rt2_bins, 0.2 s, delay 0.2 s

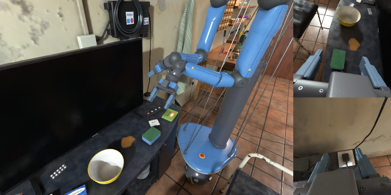R 514 -78 961, 53 -53 -66, -71 -71 0, 60. L 516 274 954, 52 53 -67, 71 -71 0, 88. Camera 612 846 1370, -5 -83 -55, -100 6 0

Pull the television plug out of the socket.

0 128 128 115 128 128 128 92 128 128 114 128 128 128 16
